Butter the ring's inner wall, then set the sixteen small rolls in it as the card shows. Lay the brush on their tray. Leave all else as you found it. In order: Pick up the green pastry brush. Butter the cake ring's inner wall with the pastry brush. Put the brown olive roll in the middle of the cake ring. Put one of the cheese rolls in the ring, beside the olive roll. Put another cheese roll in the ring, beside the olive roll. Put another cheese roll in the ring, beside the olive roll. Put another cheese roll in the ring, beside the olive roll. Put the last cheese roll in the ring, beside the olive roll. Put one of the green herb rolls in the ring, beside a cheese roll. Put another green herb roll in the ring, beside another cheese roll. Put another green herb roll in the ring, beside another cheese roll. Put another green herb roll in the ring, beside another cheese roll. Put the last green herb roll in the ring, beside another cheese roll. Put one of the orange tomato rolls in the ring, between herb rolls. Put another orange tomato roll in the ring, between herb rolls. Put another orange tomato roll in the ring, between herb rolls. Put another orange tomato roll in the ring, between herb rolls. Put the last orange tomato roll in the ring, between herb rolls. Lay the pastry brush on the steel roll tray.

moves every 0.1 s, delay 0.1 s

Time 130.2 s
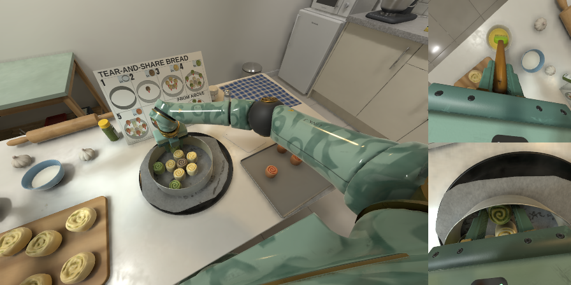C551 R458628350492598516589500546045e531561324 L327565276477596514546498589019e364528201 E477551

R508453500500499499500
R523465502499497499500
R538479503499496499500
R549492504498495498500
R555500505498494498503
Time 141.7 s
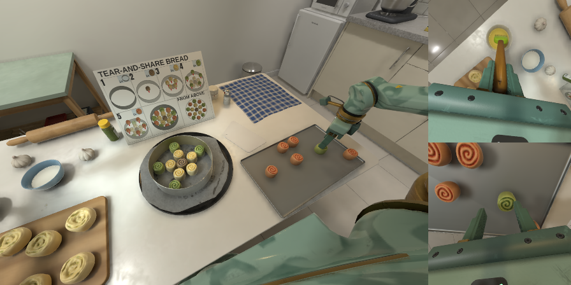C551 R608619345500600500572500569051e626535281 L327564276477596514546498589019e364528201 E477551

R505500500
hold
hold
hold
hold
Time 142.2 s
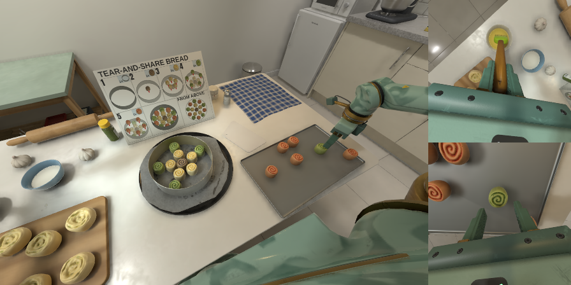C551 R610620345500600500574500567051e626535281 L327565276477596514546498589019e364528201 E477551

R497515501
R494529502500500500497
R495531502
R498525500501500499497
R500513499
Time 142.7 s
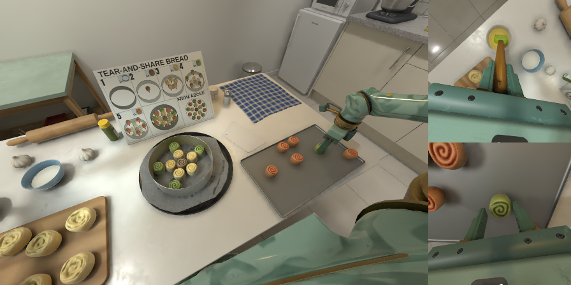C551 R609630345500600500574500567045e624538286 L327565276477596514546498589019e364528201 E477551

R500504499500500500500
hold
R501499500500500500497
R501499500500500500496
hold
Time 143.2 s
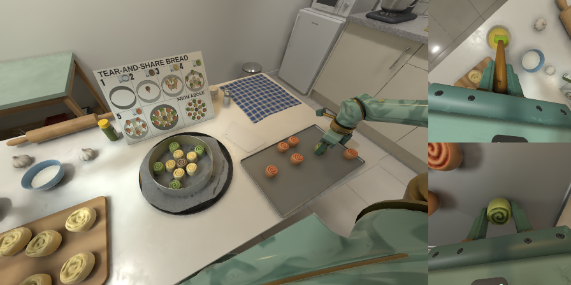C551 R609633345500600500574500567041e624539287 L327565276477596514546498589019e364528201 E477551

R500499500500500500497
hold
hold
R500497500
R500481500
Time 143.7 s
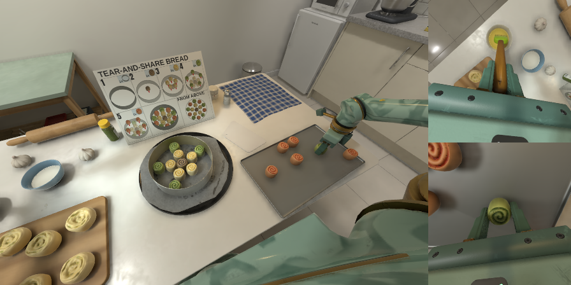C551 R609633346500600500574500567039e624539287 L327565276477596514546498589019e364528201 E477551

R499463499500500500497
R494454497500499500496
R485455496500498500509e506494486
R471468493500497500497e503500494
R458483490500497500500
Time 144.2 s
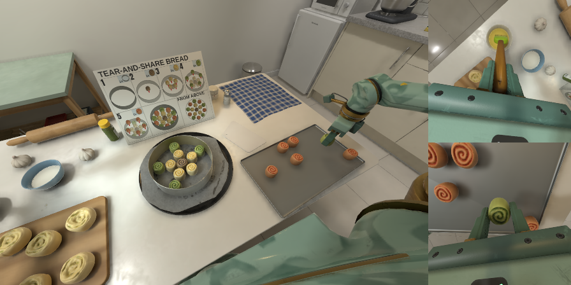C551 R604613345500600501573499569037e627534280 L327564276477596514546498589019e364528201 E477551

R450494488499496500500
R448499487499495500496
R447501488499495501509
R448501488500496501497
R448501488500496500496
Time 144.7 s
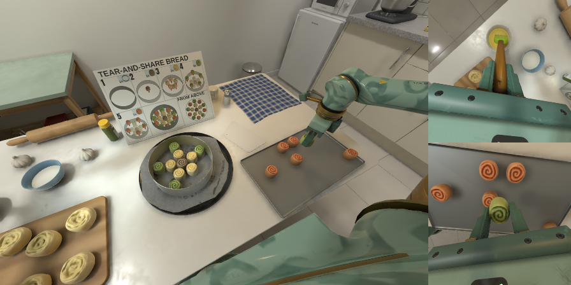C551 R577611339500600500567500574035e623538288 L327565276477596514546498589019e364528201 E477551

R448501488500495500509
R447501487500495501497
R448501487500495501500
R448501488500496500509e470512534
R448501488500496500500e467510534
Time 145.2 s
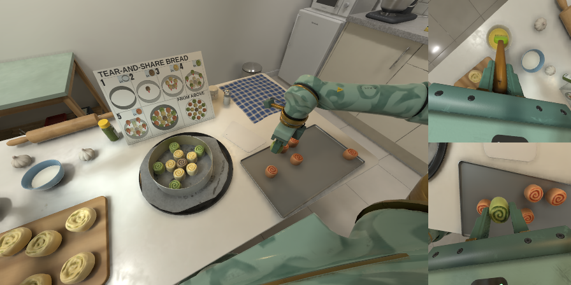C551 R548612333500600501560499580034e611545305 L327565276477596514546498589019e364528201 E477551

R448500488500495500500e463510533
R448500488499495501500
R448501488500495501500
R448501488500496501500
R448500488500496500500
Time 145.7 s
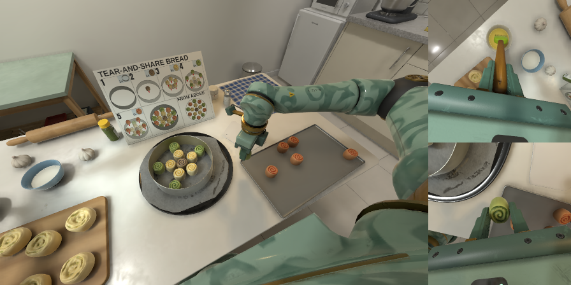C551 R519613327500600500553500585035e588550322 L327564276477596514546498589019e364528201 E477551

R448500488500495500500
R449501488500495501500
R453501488500496501500
R462500491500497501500
R472500494500498501500
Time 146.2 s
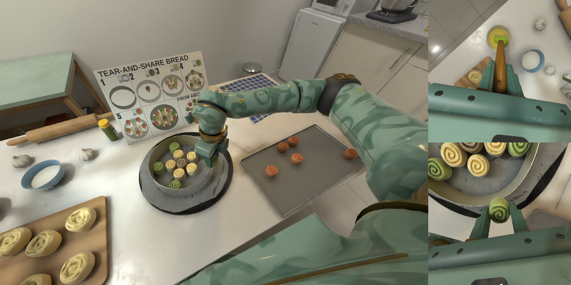C551 R492613321501600500546500589035e562554329 L327565276477596514546498589019e364528201 E477551

R486500496
R496500498501499500500
hold
R501499500
hold
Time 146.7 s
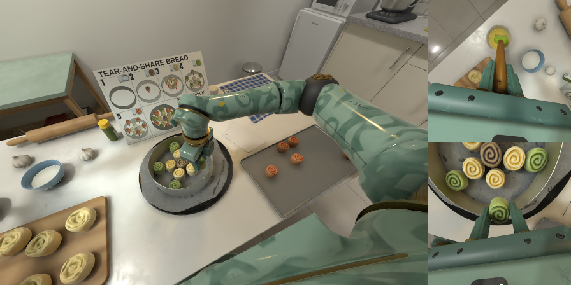C551 R487613320500600501545499589035e558554329 L327564276477596514546498589019e364528201 E477551

hold
hold
R501499500
hold
hold
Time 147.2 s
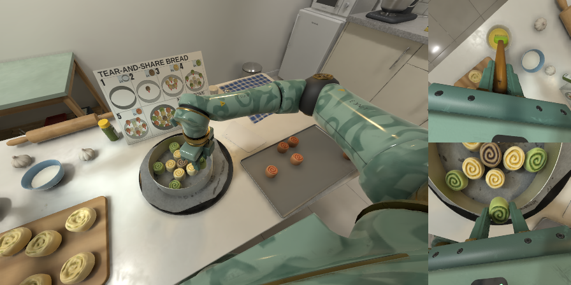C551 R487613320500600501545499589035e558554329 L327565276477596514546498589019e364528201 E477551

hold
R501508499
R502517499499500501500
R503523498
R504525498
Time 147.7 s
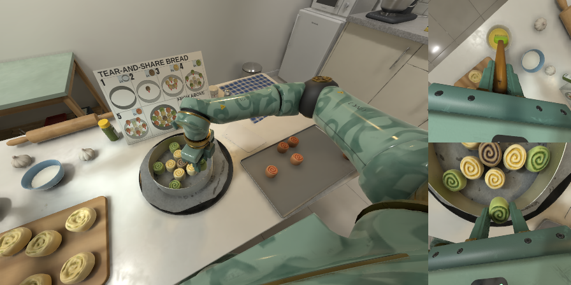C551 R487618320500600500545501589035e559558328 L327565276477596514546498589019e364528201 E477551

R504525498
R502523499
R501519500
R501515500
R500511499
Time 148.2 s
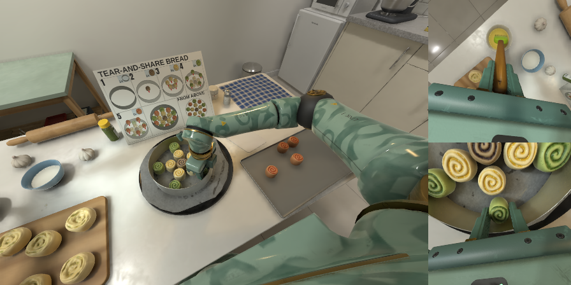C551 R489631319500600499545501589035e559564326 L327564276477596514546498589019e364528201 E477551

R500507499501500500510
hold
R500501500
hold
R500496499
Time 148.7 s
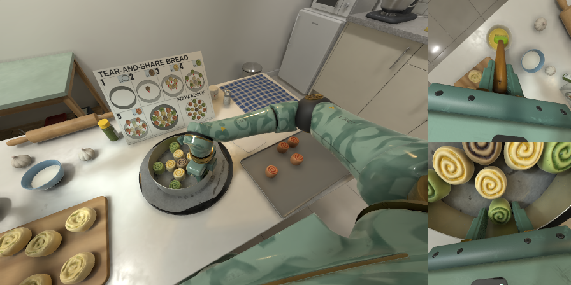C551 R488633319500600500545500589045e559565326 L327565276477596514546498589019e364528201 E477551

R501480499
R501463500
R503454500
R507455500499497500500
R519467500499491500500
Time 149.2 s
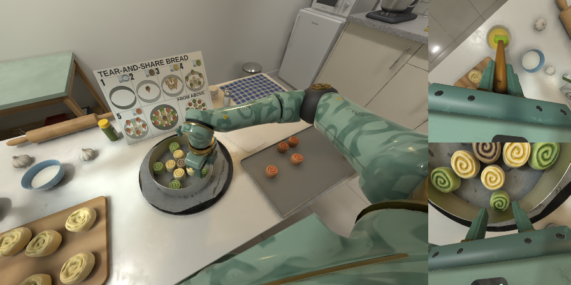C551 R489618319499600500544500590045e561555329 L327565276477596514546498589019e364528201 E477551

R532481500500486500503
R540494499500483499500
R542503499500482499500
R543507500500481500500
R543508500500481500500
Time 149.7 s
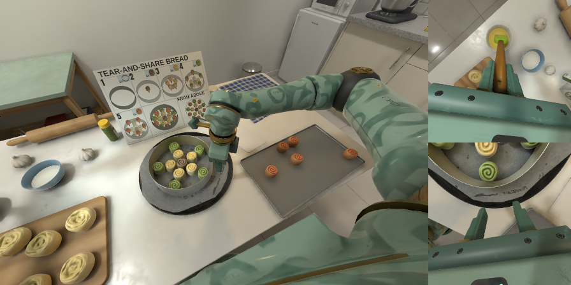C551 R507612319499600500517500599048e582549325 L327565276477596514546498589019e364528201 E477551

R543508500500481499500
R543507499500481499503
R543507499500481500500
R543507500500482500503
R543508500500482499500
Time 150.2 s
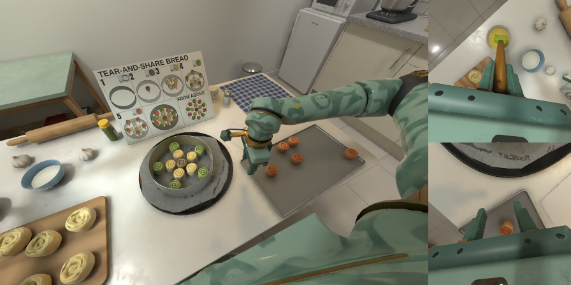C551 R529616318499600500484500599051e600546315 L327565276477596514546498589019e364528201 E477551

R541507500500482499500
R535506500500484500500
R527505499500488500500
R515502499500494499500
R505500500500498499500
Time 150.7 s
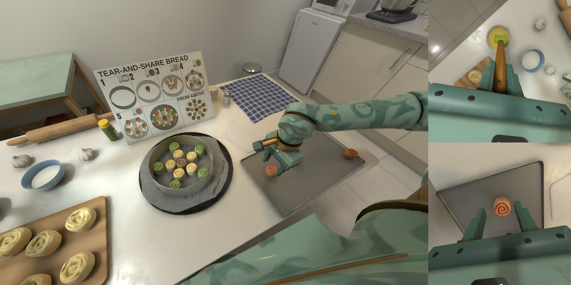C551 R549620318499600500455500589052e616542300 L327564276477596514546498589019e364528201 E477551

hold
hold
hold
hold
R501514503
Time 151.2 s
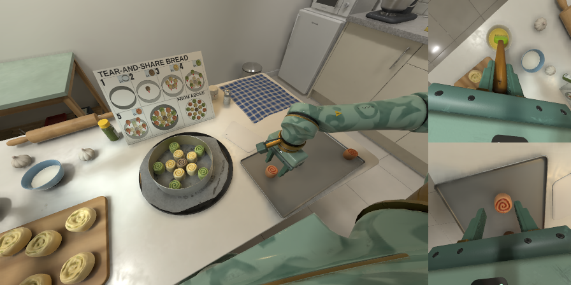C551 R550619318500600500454500589052e616542300 L327564276477596514546498589019e364528201 E477551

R502528506500500500497
R502531505
R501525501501500501497
R500514499
hold
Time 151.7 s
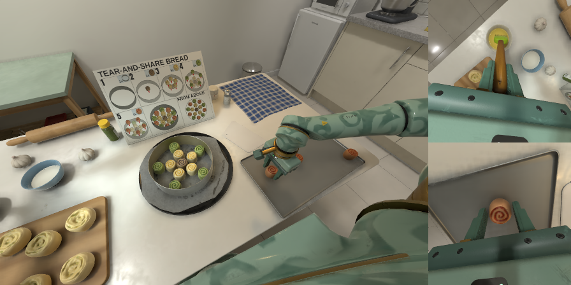C551 R550632320500600500454500589046e613546302 L327564276477596514546498589019e364528201 E477551

hold
R501499500500500500497
R501499500500500500496
hold
R500500500500501500497
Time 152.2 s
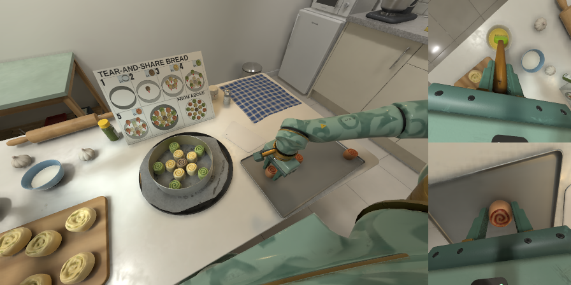C551 R550632320499600500454500589042e613546302 L327564276477596514546498589019e364528201 E477551

hold
R500500500500500500500
R500497500
R500482500500500500497
R500465499500500500496
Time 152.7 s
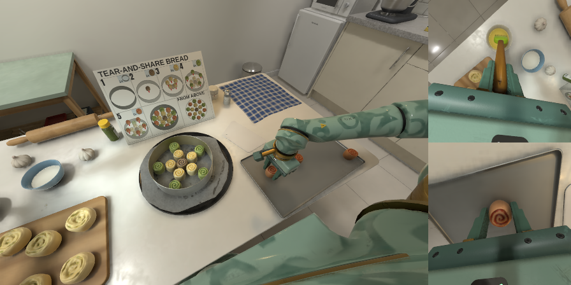C551 R550631320500600500454500589039e614545301 L327564276477596514546498589019e364528201 E477551

R495456499500499500500
R487456498500498500500
R473467497500497500500
R460481496500496499500e471500533
R452492496499496499500e460502540
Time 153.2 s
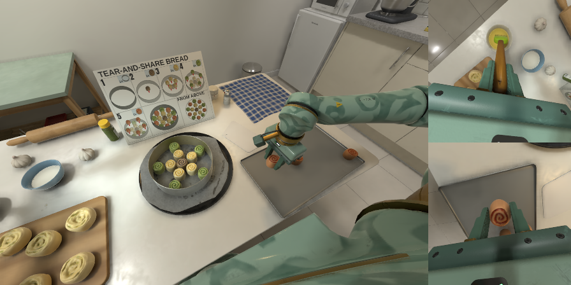C551 R542611319499600501452499587037e609542307 L327564276477596514546498589019e364528201 E477551

R449498496500496500500
R449501495500495500500
R449501495500495501500
R448501495500495501500
R448501496500495501500
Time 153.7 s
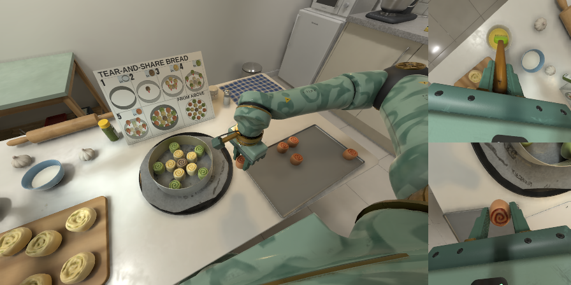C551 R514611318500600500444500583037e582545325 L327565276477596514546498589019e364528201 E477551

R448501496500495501500
R448500495500495501500
R448500495500495501500
R448501496500495501500
R449501496500495501500
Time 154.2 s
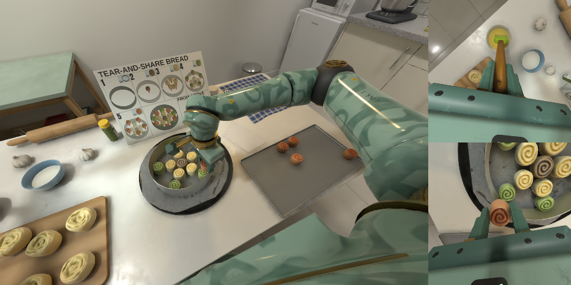C551 R489612316500600500437500578037e559547331 L327565276477596514546498589019e364528201 E477551

R449501496501495501500
R449501496501496501500
R452501496500496501500
R460500497500496501500
R470500498501497501500
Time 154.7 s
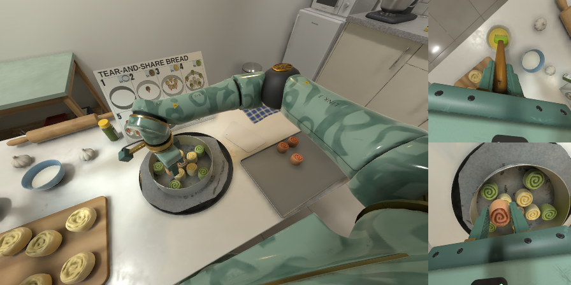C551 R459613314500600499431501572037e527548326 L327565276477596514546498589019e364528201 E477551

R484500499
R495500500500499501500
hold
hold
R502509502500499500500
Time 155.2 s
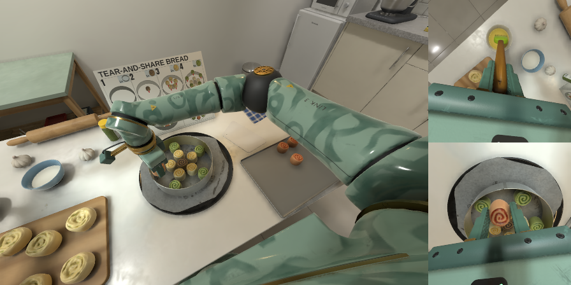C551 R453613314500600500429500570037e523548325 L327565276477596514546498589019e364528201 E477551

R502519503500497500500
R502524502
R500525500
R498525498
R496523497
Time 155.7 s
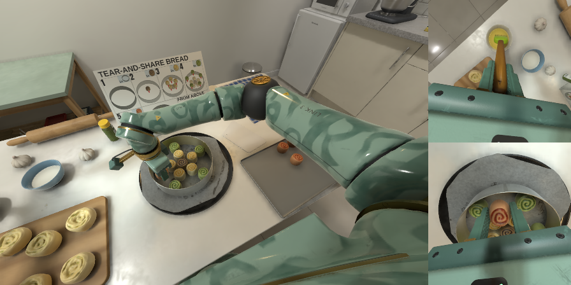C551 R453624314500600500427500568037e523555323 L327565276477596514546498589019e364528201 E477551

R497519498
R499516499e499513496
R500511500e500511497
R500507500500500501508
hold
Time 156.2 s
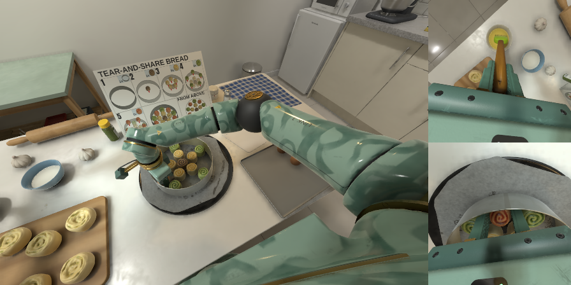C551 R452633314500600500427500568037e522560321 L327565276477596514546498589019e364528201 E477551

hold
hold
R501496500
R501480499
R501462499
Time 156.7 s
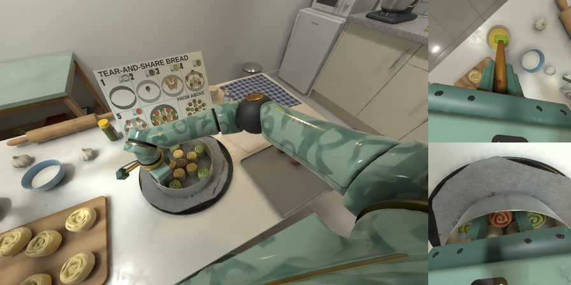C551 R452632314499600500427500568045e522558322 L327565276477596514546498589019e364528201 E477551

R503452501
R508453502500502499500
R521465506500505500500
R535479511500508501500
R546493515500511501500
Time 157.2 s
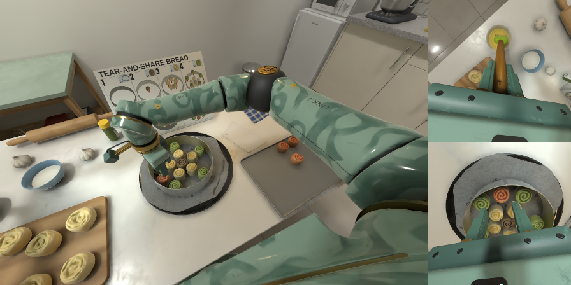C551 R458611316498600501430498572045e533546328 L327565276477596514546498589019e364528201 E477551

R552501518500513501503e555505510
R554504518500514502500
R554505518500514502500
R555505517500513501500
R555505517500513501500
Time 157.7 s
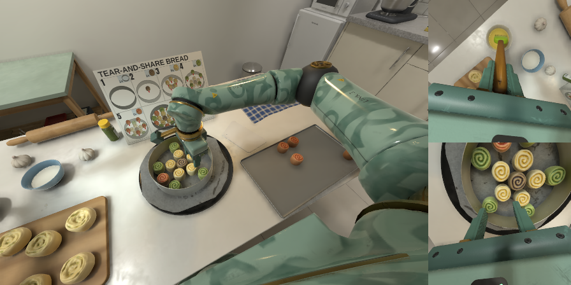C551 R486611325494600502450496586048e563548330 L327565276477596514546498589019e364528201 E477551

R554505518499514502500
R554505518499514502500
R554505518499513501500
R554505517499513501503
R554504517500513502500
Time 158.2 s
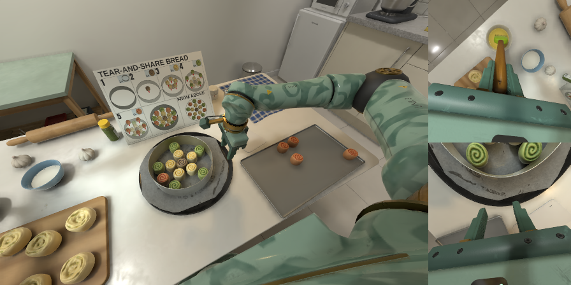C551 R515614334491600502473495596048e593548320 L327565276477596514546498589019e364528201 E477551

R553504517500513502500
R553504518499514502500
R553505518499514502500
R553505517499513502500
R553504517499513502500
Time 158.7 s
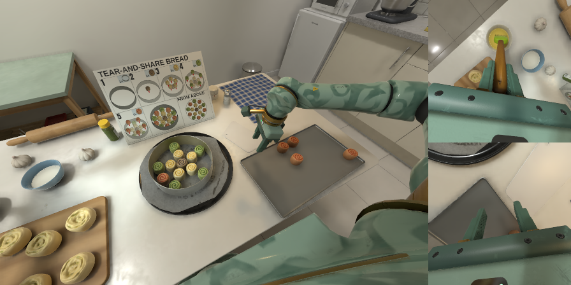C551 R544616343488599504498496600051e613544303 L327565276477596514546498589019e364528201 E477551

R553504518499513502500
R553504518499513502500
R552504517499513502503
R549504516499512502500
R539503512499509502500
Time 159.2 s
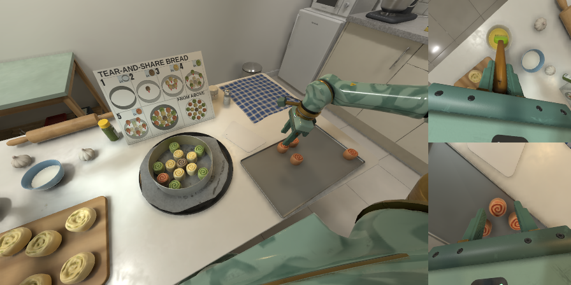C551 R573619352484599505523499597054e620540293 L327565276477596514546498589019e364528201 E477551

R527502509499507501500
R514501505
R504500501500501500500
hold
hold
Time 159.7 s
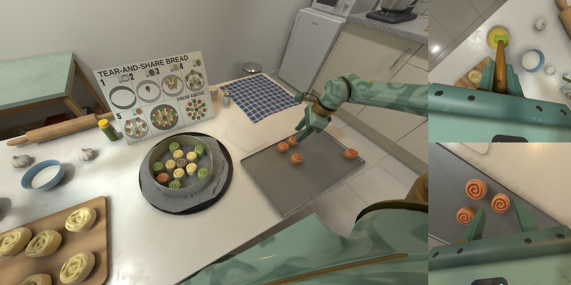C551 R583620355483598505531500595054e621540292 L327565276477596514546498589019e364528201 E477551

hold
hold
hold
hold
hold
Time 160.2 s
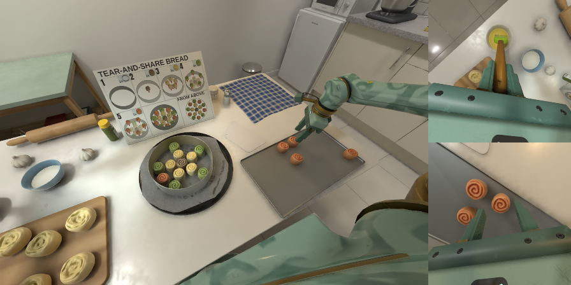C551 R583620355483598505530500595054e621540292 L327565276477596514546498589019e364528201 E477551

R498516500
R497530501501500500497
R499531501
R500523500500500500497
R500512499
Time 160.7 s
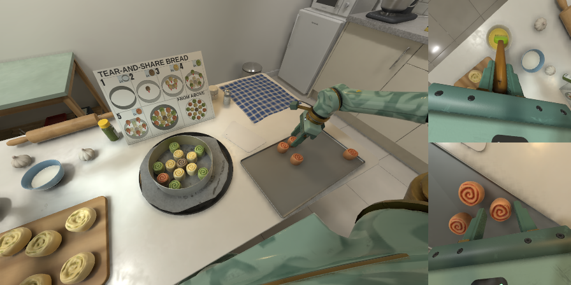C551 R582631355483598505530500595047e619543295 L327565276477596514546498589019e364528201 E477551

R500504499500500500497
hold
R501499500501500500497
hold
R500499499500500500497
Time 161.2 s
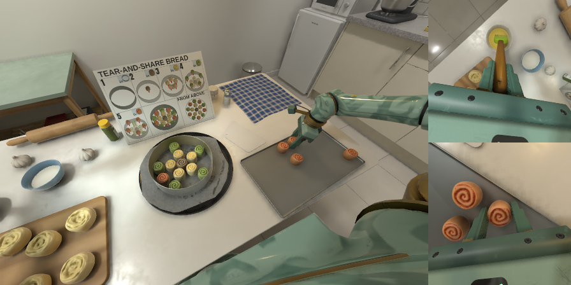C551 R582633356483598506530500595042e619544295 L327565276477596514546498589019e364528201 E477551

hold
R500496500
R500481500
R499464500
R494454498500500500497
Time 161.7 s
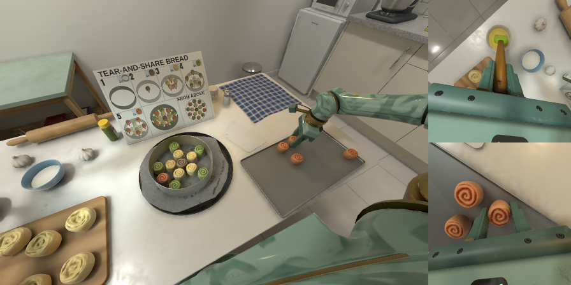C551 R582627355483598506530500595039e620541293 L327564276477596514546498589019e364528201 E477551

R486455497500500500496
R471468496500501500509
R458482494499502500497
R451493493
R448498493500501500500e484506523
